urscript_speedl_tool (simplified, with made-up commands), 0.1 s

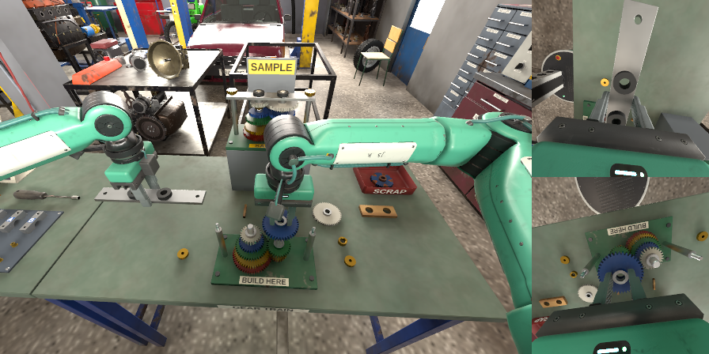R 35 405 292, 0 100 1, -100 0 4, 28. L -284 392 357, 0 100 0, 4 0 100, 39. Base. Camera 600, 0 68 73, 100 0 0

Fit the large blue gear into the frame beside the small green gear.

right: speedl(in_tool([-0.002, 0.001, 0.028, 0.00, 0.00, 0.00]), a=5)
right: rq_move(255)
left: speedl(in_tool([0.000, 0.000, 0.000, 0.00, 0.00, 0.00]), a=5)
left: rq_move(186)
set_base([0.000, 0.000, 0.00])
